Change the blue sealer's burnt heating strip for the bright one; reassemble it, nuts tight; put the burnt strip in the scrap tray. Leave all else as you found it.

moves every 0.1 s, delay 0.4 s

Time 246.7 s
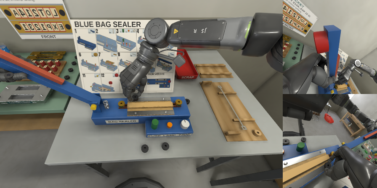C550 R496590322500600501441500420009t516530624i515563625m507544572r490540564l479539557e571530307 L428551311598517506506500400016t515475624i515434626m506455562r490457555l478459551e366551208 E496540

R501499499501437499500e461494495
R500499499501437499500i502488496m500500497r500501497l500500498
R500499499501438499500e481484492
R500500499501437500500m500500497r500501498l500501498
R500499499501436500500e503489497
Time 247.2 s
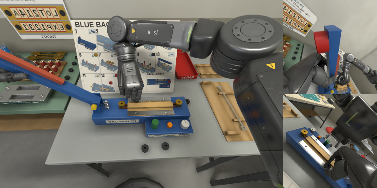C550 R497590322499600499547500412009t516529624i515563626m507544568r490540560l479540554e548532308 L428551311598517506506500400016t515475624i515434626m506455562r490457555l478459551e367551208 E496540

R500499499501436500500m500501498r499501499l500501499e508478494
R500499499501436500500e513462487
R500499499501437500500
R500500498501437500500t499509498r500501499l500501500
R500499498501437501500
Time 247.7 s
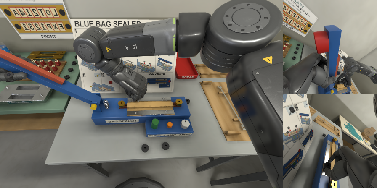C550 R497590322500600499600500492009t516530624i515563625m507544564r490541557l479541552e545526306 L428551311598517506506500400016t515475624i515434626m506455562r490457555l478459551e367551208 E496540

R500499498501437501500
R500499498500436501500
R501499497500436501500
R501499497501438501500t503510497r500501500
R501499497501445501500
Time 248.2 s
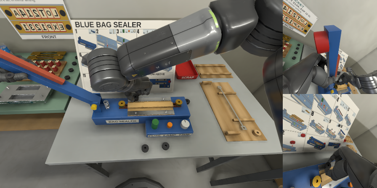C550 R497590322500600500551500586009t514530624i515563625m507545563r490542556l478542551e558515303 L428551311598517506506500400016t515475624i515434626m506455562r490457555l478459551e367551208 E496540

R501499497501452501500
R500499498500459501500
R500497498500475501500e514503495
R501495498
R501495498
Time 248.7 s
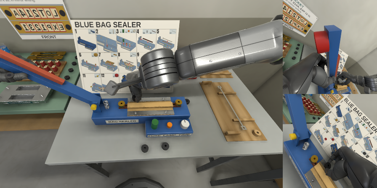C550 R496590322501600500448501585009t514530624i516563625m507545563r490543556l478542551e586522300 L428551311598517506506500400016t515475624i515434626m506455562r490457555l478459551e366551208 E496540

Rt501506499i501492498
Rt501503500i500495499m500500501r500500501l501499501
Rm500499502r500499502
Rt501505499m500499503l501499502
hold
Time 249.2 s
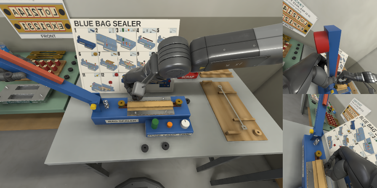C550 R496588322500600500420500560010t515529624i516563625m507545563r490543556l478542551e593523298 L428551311598517506506500400016t515475624i515434626m506455562r490457555l478459551e366551208 E496540

R501499500
hold
R501500500
hold
hold
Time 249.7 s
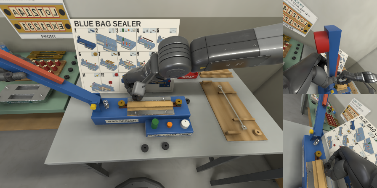C550 R496588322500600500420500560010t515528625i515563625m507544565r490542558l479541553e593523298 L428551311598517506506500400016t515475624i515434626m506455562r490457555l478459551e366551208 E496540

R501497499500501500500
R501490496500508500500
R500484492500518500500
R499486488500532500500e480484502
R498492486500543500500i501494498m499500501r500500501l500500501
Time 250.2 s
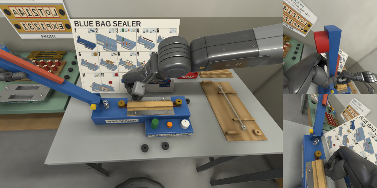C550 R496589322500600500420500560010t515528624i515563625m507544566r490542558l479541553e593523298 L428551311598517506506500400016t515475624i515434626m506455562r490457555l478459551e366551208 E496540

R497495483500551500500t501507499i501493498
R497497481500555500500t501508498i501492498m500500499r500500499l500500499e441474504
R497498479500556500500t501509498i501491498m500501498e435478501
R498499478500558500500t501510497i501490497r500501498l500501498e434484498
R498499477500557499500t501511497i502489496m500501498r500501498e440493498
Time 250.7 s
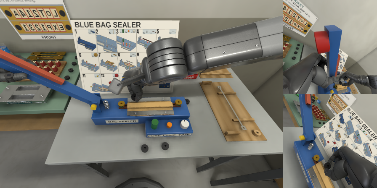C550 R496585319500600499451501587010t515528625i515562625m507544566r490542559l479541553e586517299 L428551311598517506506500400016t515475624i515434626m506455562r490457555l478459551e366551208 E496540

R498499477499557499500l500501499e445498496
R497499477499557500500e458516505
R497500477499557500500e469528511
R498500478498557500500e478533513
R498500478499557500500
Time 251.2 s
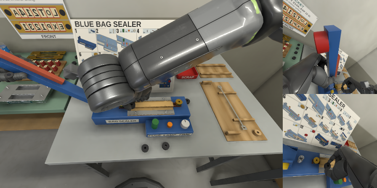C550 R494583308499600501548500588010t515528624i515562625m506545564r490543557l478542552e556508299 L428551311598517506506500400016t515475624i515434626m506455562r490457555l478459551e367551208 E496540

R498500477499557500500e493519507
R497500477499558500500e502517508
R498502478499557501500e514518510
R498504479499558501500
R498508480499557501500
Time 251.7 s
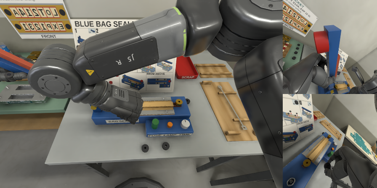C550 R493583297499600500600500506010t515528624i516561625m507545563r490543556l478542551e541518302 L428551311598517506506500400016t515475624i515434626m506455562r490457555l478459551e367551208 E496540

R498512482499558501500e534511507
R499516485499558501500e542509505
R499518489499558501500
R500522493499553501500
R500526496499545501500
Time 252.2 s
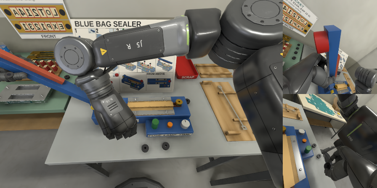C550 R491585286500600501557501418010t515528624i516561625m507545563r490543556l478542551e549524306 L428551311598517506506500400016t515475624i515434626m506455562r490457555l478459551e367551208 E496540

R500529498500530502500
R501530499
R501525499500503501500
R501516500t502509498i501493498m500500499r499500499
R501506500t502506499i500496499m500499500r499500500
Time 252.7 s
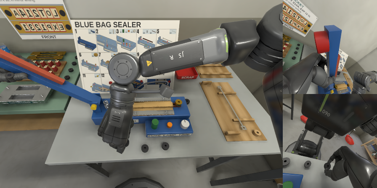C550 R490596281501600500466500406010t515528624i516561625m507545563r490543556l478542551e568527307 L428551311598517506506500400016t515475624i515434626m506455562r490457555l478459551e366551208 E496540

R501501499t502505499m500499502r500500501l501499501
Rt501505499r500499502
Rm500500503r500499502l501499502
Ri501496499
Rt500502500i500498500m500500501l500500501
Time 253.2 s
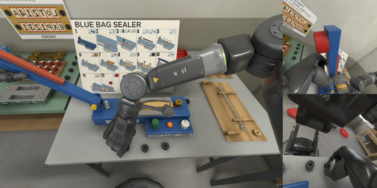C550 R490607281500600499455499411010t515528624i516562625m507545563r490543556l478542551e570532308 L428551311598517506506500400016t515475624i515434626m506455562r490457555l478459551e367551208 E496540

Rt500499500i499500500m500500499r500501499l500500499
Ri500501500
Rt500498500i500501500
Rt500498500i500502500m500500499
Rt500496500i500504500
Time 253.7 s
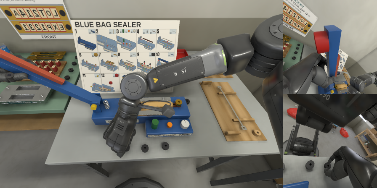C550 R490607281500600500455500410010t516528624i515563625m507544566r490542559l478541553e570532308 L428551311598517506506500400016t515475624i515434626m506455562r490457555l478459551e366551208 E496540

Rt500497500i500504500m500500502r500499501l500500501
Ri500504500r500498503l500500503
Rm500499507r500499503l500499503
Rm500500506
R501491499t500501500m500500506r500500502l501498503
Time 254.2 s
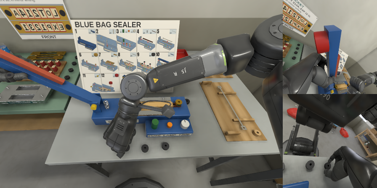C550 R490607281500600500455500410015t515525625i515566625m507544564r490543558l478541552e570532308 L428551311598517506506500400016t515475624i515434626m506455562r490457555l478459551e366551208 E496540

R501479499m500500502r500500502l501499503
R501465500501504500500m499500502r500500502l501499503
R501456501500510500500r500500502
R500455511500521500500r500500502l500500502
R497460524500532500500m500500501r500500502
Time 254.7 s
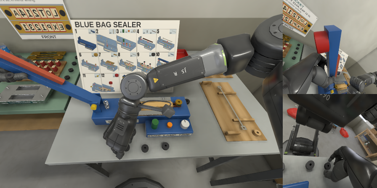C550 R490605281500600499455500410018t515523625i515570625m507543572r490541562l478539556e571530307 L428551311598517506506500400016t515475624i515434626m506455562r490457555l478459551e366551208 E496540

R495473537500539500500
R493486545500541501500r500499501
R493496548500541501500r500499501
R493499547500541500500
R495501539500541500500
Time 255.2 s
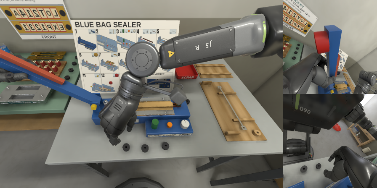C550 R489586286500600500432500427017t515524625i515570625m506543574r490541565l478539559e578518302 L428551311598517506506500400016t515475624i515434626m506455562r490457555l478459551e366551208 E496540

R496504529501540500500
R498506515501528500500
R500507505501513500500
R502506500
hold
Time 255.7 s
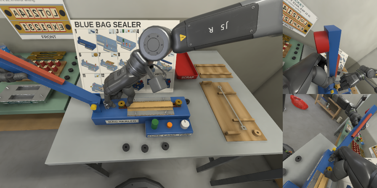C550 R485584311500600499400500500017t515524625i515570625m506543574r490540566l478539560e575501292 L428551311598517506506500400016t515475624i515434626m506455562r490457555l478459551e366551208 E496540

hold
hold
hold
hold
hold
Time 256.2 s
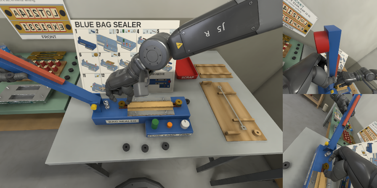C550 R484586314500600500402500518017t515524625i515570625m506543574r490540566l478539560e571497289 L428551311598517506506500400016t515475624i515434626m506455562r490457555l478459551e366551208 E496540

R500506499
R500512499
R500510499
R501503499
hold
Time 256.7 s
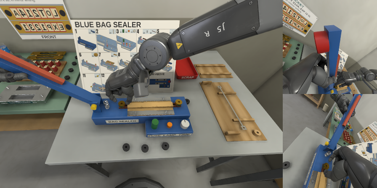C550 R484586314500600500402500518017t515524625i515570625m506543574r490540566l478539560e571497289 L428551311598517506506500400016t515475624i515434626m506455562r490457555l478459551e366551208 E496540

hold
hold
R501499499500501500500t500503500i500497500
Rt500505500i500495500
Rt500505500
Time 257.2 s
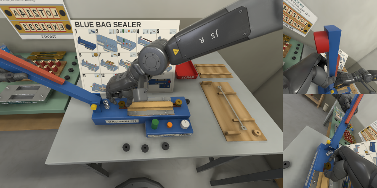C550 R484590314500600500402500518017t515524625i515570625m506543574r490540566l478539560e570498291 L428551311598517506506500400016t515475624i515434626m506455562r490457555l478459551e366551208 E496540

R501499499500496500500t500505500i500495500
R500499499500476500500t499500500i500495500
R501499500500454500500i500495500
R503500502500442500500t500505499i500497499e510572538
R502500502500438500500t500511498i501494498m500500498r500500498l501501498
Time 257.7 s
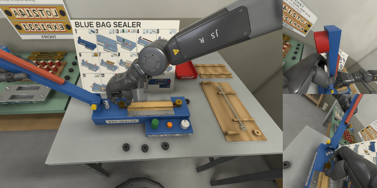C550 R484590314500600500401500517011t515528625i516565626m506543574r490540566l478539560e570499291 L428551311598517506506500400016t515475624i515434626m506455562r490457555l478459551e366551208 E496540

R500499499500437500500t501513496i502489496m500500497r500500497
R501499498500438500500i502488496l501500497
R501499498500437500500t500512497i502487496m500500497r500500497l501500497
R502499498500437500500t500510498i501489497m500500497r500500497
R502499499500437500500t500509498i501490497m500500497r500500497l500500498
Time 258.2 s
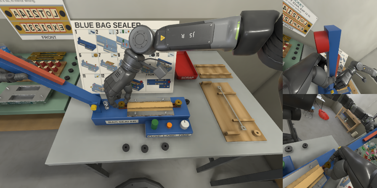C550 R484590314501600500423501437009t515530625i515564626m506543573r490540565l479539559e573525305 L428552312598517506506500400016t515475624i515434626m506455562r490457555l478459551e366551208 E496540

R502499499500438499500t500510497i501489497m500500497r500500497l500500498e450510495
R501499499501437499500t501511497i502488497m500500497l500500498
R501499499501438499500m500500497r500501497l500501498e464485488
R501499499501438499500t500510498i502488497m500500497l500501498e473472485
R502499500501438499500t500511497i502487496m500500497
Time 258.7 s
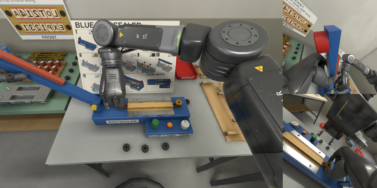C550 R484590314499600500535500406008t515530624i515564625m506544568r490540560l479539555e543536308 L428551311598517506506500400016t515475624i515434626m506455562r490457555l478459551e367551208 E496540

R502499500500438500500m500501498r500501499l500501499
R502499500500438500500m500501498l500501499e510497502
R501499500500438500500m500501499r499501499
R500499500501438500500
R500499500501438500500
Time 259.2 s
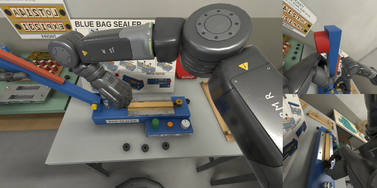C550 R485590314500600500600500490008t515531624i515564626m506544564r490541557l478541552e533527303 L428551311598517506506500400016t515475624i515434626m506455562r490457555l478459551e367551208 E496540

R500499500500438500500t502511497r500502499e535485501
R500499499500438500500
R500499499500438500500e552500505
R500499499500438501500t503510497i502490497
R500499499500439501500t503506498i501493498
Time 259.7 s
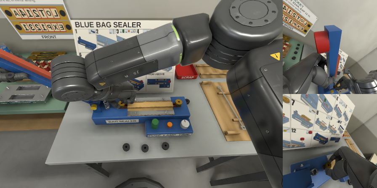C550 R484590314500600500561500579009t514531624i515564625m506545563r490542556l478541551e543524305 L428551312598517506506500400016t515475624i515434626m506455562r490457555l478459551e367551209 E496540

R500499498501441501500t503506499m500500502r500499502l501500501
R500499498501446501500t502506499i501494499
R500498498501458501500m500499503r500499503l501499502
R500499499500477501500
R500499499
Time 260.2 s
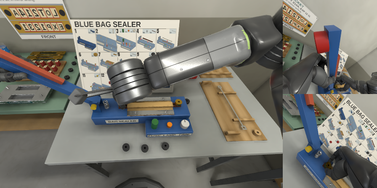C550 R484590314500600500448501586009t515530624i515564625m506545563r490543556l478541551e575526305 L428551311598517506506500400016t515475624i515434626m506455562r490457555l478459551e366551208 E496540

hold
Rt501508498i501493498
Rt500504499i500496499
R501498499t500501500i500499500
R501498498500510499500t500499500i500501500
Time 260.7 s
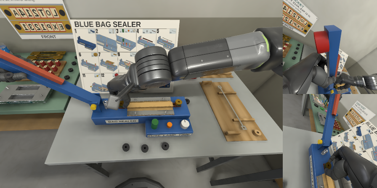C550 R484590314499600500420500560009t515529625i515564626m506544566r490542559l479540553e583530304 L428551311598517506506500400016t515475624i515434626m506455562r490457555l478459551e366551208 E496540

R501498499500529499500t500498500i500502500e478493504
R500499499500545500500t500498500i500502500
R500499500500556500500t500497500i500502500
R501499500500560500500t500496500i500504500m500500502r500500502l500500502
R501499500501563499500r500500503l500499504
R502499499500563499500m500500502r500501503e440492497
R502498499500563499500m500500502r500500502l500499504e444492493
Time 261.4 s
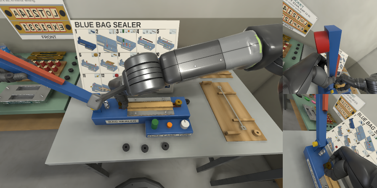C550 R484590314500600499454501589013t515527625i515566626m506544566r490542559l479540553e571527307 L428551311598517506506500400016t515475624i515434626m506455562r490457555l478459551e366551208 E496540

R502498500500563499500m500500502r500500502l500500502
R501499499500563499500m500500502l500500502
R501500499500563500500m500500502r500500502
R502499499500562500500m500500502r500499501e475508496
R502499499500562500500m500500502r500499501e481502495
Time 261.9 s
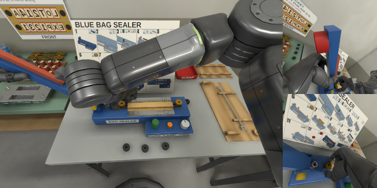C550 R484590314499600499550501586018t515523625i515570626m506544568r490542562l478539557e548523305 L428551311598517506506500400016t515475624i515434626m506455562r490457555l478459551e367551208 E496540

R501498500500562500500m500500502r500499501e490502497
R501499499500562500500m500500502
R502500499500562500500m500500502r500499501
R502498500500563500500
R502499499500562501500
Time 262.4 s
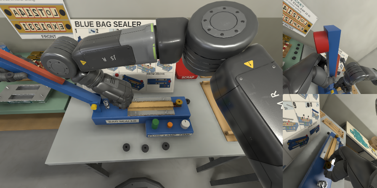C550 R484590314500600500600500492018t515523625i515570626m507543571r490541565l478539559e533527303 L428551311598517506506500400016t515475624i515434626m506455562r490457555l478459551e367551208 E496540

R502499499500562501500
R502499498500562501500
R501498498500562501500
R501498499500562501500e553483495
R501498499500562501500
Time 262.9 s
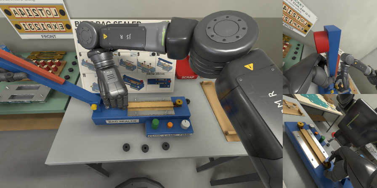C550 R484590314500600501536500407018t515523625i515570626m507543574r490540566l478539559e541531306 L428551311598517506506500400016t515475624i515434626m506455562r490457555l478459551e367551208 E496540

R501498498500562501500
R501499497501563501500
R501499497501562501500
R500498497501558502500
R501497498501537502500
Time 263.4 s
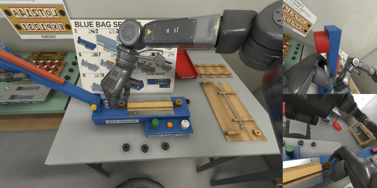C550 R484590314501600499424501435018t515523625i515570626m507543574r490540566l478539559e572521304 L428551311598517506506500400016t515475624i515434626m506455562r490457555l478459551e366551208 E496540

R502498499501514501500
hold
hold
hold
hold
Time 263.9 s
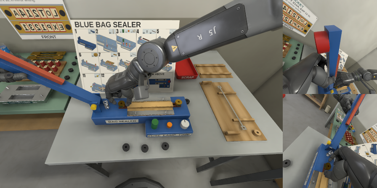C550 R484589314500600500402500519018t515523625i515570626m507543574r490540566l478539559e569497290 L428551311598517506506500400016t515475624i515434626m506455562r490457555l478459551e367551209 E496540

R501498497
R501499497
R501499498
hold
hold
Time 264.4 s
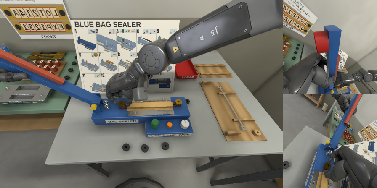C550 R484590314500600500402500519018t515523625i515570626m507543574r490540566l478539559e569497289 L428551311598517506506500400016t515475624i515434626m506455562r490457555l478459551e366551208 E496540

Rt500506500i500493500
R501500499
Rt500506500i500493500
R501500498500496500500t500501500i500492500
R500499498500475500500t500502499i500496499
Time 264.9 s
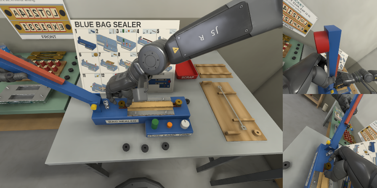C550 R484589314500600500402500519017t515524625i515569626m507543574r490540566l478539559e568496289 L428551311598517506506500400016t515475624i515434626m506455562r490457555l478459551e366551208 E496540

R501499499500453499500t501507498i501493498m500500499r500500499l501500499e526563539
R503500503500441500500t502514496i502492496m500500497r500500497l501500497
R502499502500438500500t501514496i502489496
R501499501500438501500t499512497i502488496m500500497r500500497
R500499500500438501500t497510497i502487496m500500497r500500497l501500498
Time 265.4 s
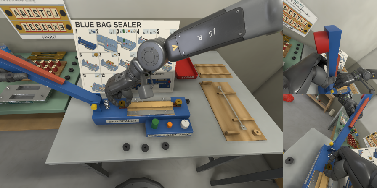C550 R484590313501600500401501485010t515527625i515562626m507543574r490540566l478539559e575510298 L428551311598517506506500400016t515475624i515434626m506455562r490457555l478459551e366551209 E496540

R500499500500436500500t496510497m500500497l501500498
R499499500501437500500m500500497r500500497l500500498e439510502
R499499499501437500500m500500497r500500497l500500498e443513499
R499499499501437500500e451521498
R498499499501436499500t495510497i501487496m500500497r500501498l500501498e456508493
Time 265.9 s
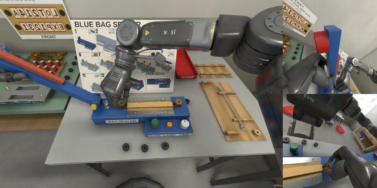C550 R484590314500600500470500405008t518530624i516563626m507544569r490540561l479539555e558531309 L428551311598517506506500400016t515475624i515434626m506455562r490457555l478459551e366551208 E496540

R498498498501437499500e463484487
R498498498501437499500e473471484
R498499497501437500500m500501498r499501499l500501499
R498499497500436500500
R499499496500436500500e506496501
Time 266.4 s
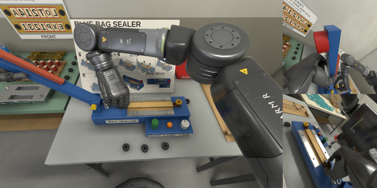C550 R485590314499600500573500431008t518530624i516563626m507544565r491541558l479540552e536533306 L428551311598517506506500400016t515475624i515434626m506455562r490457555l478459551e366551208 E496540

R499499496501436500500t494509498r500501499l500501499e517497504
R499499496501436500500e523491503
R500498496501437500500e528491503
R500498495500437500500e536483500
R501499495500436500500e544488501
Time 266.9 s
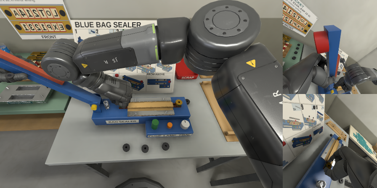C550 R485590314500600500597500525009t518530624i515563626m507545563r490541557l478541552e535527303 L428551311598517506506500400016t515475624i515434626m506455562r490457555l478459551e367551208 E496540

R502499496500436500500e551499503
R502499496500437500500
R503499496501438500500
R503499497501442501500
R503499498500445501500
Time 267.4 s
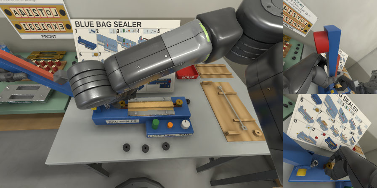C550 R484590314500600499508501600008t516531624i515563626m507545563r490542556l478542551e558522306 L428551311598517506506500400016t515475624i515434626m506455562r490457555l478459551e367551208 E496540

R503499499500460501500
R502499499501480501500
hold
R502499500t496509497i503485495r500501500
hold
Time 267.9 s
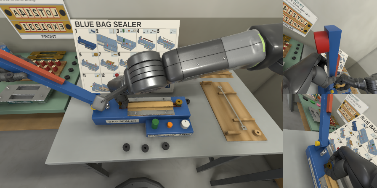C550 R484590314500600499423501564008t515531624i515563626m507545563r490542556l478542551e582529305 L428551311598517506506500400016t515475624i515434626m506455562r490457555l478459551e366551208 E496540

Rt498505499i501493498
R502498500500500500500t501500500i499501500r500499500
R503497499500511500500t501500500i499502500
R502498499500531500500t500499500i499502500
R501499498499546500500t499498500i499501500
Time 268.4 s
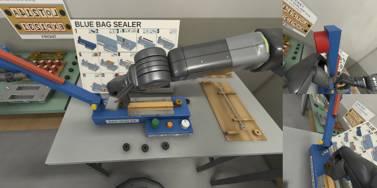C550 R484590314500600500420500560009t514530624i517562625m507545563r490543556l478542551e583530305 L428551311598517506506500400016t515475624i515434626m506455562r490457555l478459551e367551208 E496540

R499499498500556500500t500497500i500501500
R500498499500561500500t500495500i500505500m500499504r500500503l500498503
R500498499500563499500i500504499m500498507r500499504l500499503
R501499499500563499500m500498508r500497505l501498506e440493497
R501499499500562499500i500500499m499500506r500499506l500500504
